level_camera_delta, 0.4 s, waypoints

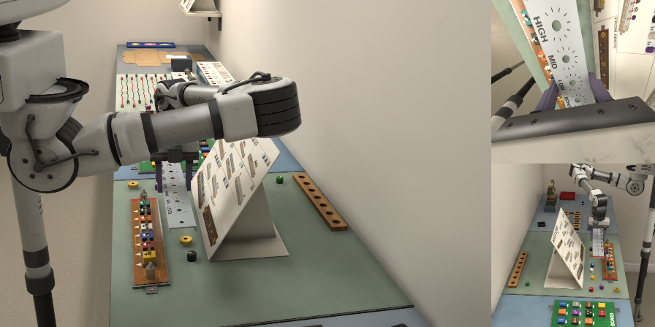R -147 532 1117, 0 100 -1, 98 0 21, 56. Base. Camera 670, 2 39 92, 100 -4 0

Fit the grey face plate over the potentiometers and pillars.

R498553499500500500490 B500500500
